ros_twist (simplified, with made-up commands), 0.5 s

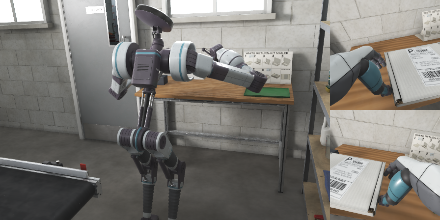R 751 -161 1006, 6 41 -91, 99 -11 2, 74, tips 18 11 153, 30 105 155, 6 105 154. L 751 136 1005, 6 -41 -91, -99 -11 -1, 75, tips 18 -10 153, 30 -104 155, 6 -106 154. Base. Camera -1572 -764 1519, 87 38 -33, 38 -92 -5

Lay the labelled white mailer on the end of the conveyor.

right_twist: {linear: {x: -0.096, y: 0.024, z: 0.085}, angular: {x: 0.00, y: 0.00, z: 0.00}}
right_gripper: {position: 0.077}
right_thumb: {thumb_x: 0.006, thumb_y: -0.001, thumb_z: -0.001}
right_index: {index_x: 0.000, index_y: 0.000, index_z: 0.000}
right_middle: {middle_x: 0.000, middle_y: 0.000, middle_z: 0.000}
left_twist: {linear: {x: -0.094, y: 0.024, z: 0.085}, angular: {x: 0.00, y: -0.01, z: 0.00}}
left_gripper: {position: 0.075}
left_thumb: {thumb_x: 0.006, thumb_y: -0.001, thumb_z: -0.002}
left_index: {index_x: 0.000, index_y: 0.000, index_z: 0.000}
left_middle: {middle_x: 0.000, middle_y: 0.000, middle_z: 0.000}
cmd_vel: {linear: {x: 0.000, y: 0.000}, angular: {z: 0.000}}
